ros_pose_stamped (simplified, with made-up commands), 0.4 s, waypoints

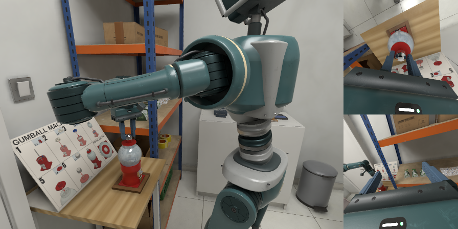R 345 -318 524, 75 66 -7, 66 -75 -1, 110. L 402 236 227, 1 0 -100, 10 99 0, 34. Base. Camera -193 625 526, 64 -71 -30, -74 -67 0
right_pose: {position: {x: 0.3448, y: -0.3181, z: 0.5244}, orientation: {x: -0.686, y: -0.254, z: -0.638, w: 0.243}}
right_gripper: {position: 0.1100}
left_pose: {position: {x: 0.4019, y: 0.2364, z: 0.2270}, orientation: {x: 0.050, y: 0.999, z: -0.001, w: 0.005}}
left_gripper: {position: 0.0337}
base: {forward: 0.0000, left: 0.0000, turn_left: 0.000}

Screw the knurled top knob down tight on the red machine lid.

right_pose: {position: {x: 0.3448, y: -0.3181, z: 0.5241}, orientation: {x: -0.686, y: -0.254, z: -0.637, w: 0.242}}
left_pose: {position: {x: 0.4015, y: 0.2364, z: 0.2264}, orientation: {x: -0.390, y: 0.921, z: -0.001, w: 0.002}}
base: {forward: -0.0006, left: -0.0002, turn_left: 0.000}
